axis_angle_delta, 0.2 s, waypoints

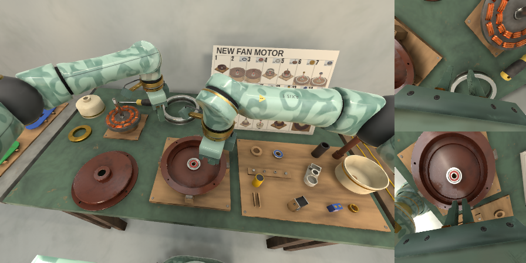R 399 -12 101, 1 0 -100, 97 -23 1, 10. L 578 186 79, -1 0 -100, 87 50 -1, 34. Base. Head 6 50. Camera 163 8 495, 64 6 -77, 10 -100 0

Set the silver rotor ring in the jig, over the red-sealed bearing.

right position: -0.5 -3.0 -0.5; rotation: 0.00 0.00 -1.00 18.5; gripper: 1.3
left position: 2.9 -4.2 -1.7; rotation: 0.00 -0.03 -1.00 17.5
base: 0.0 0.0 0.0
head: 0.1 0.0
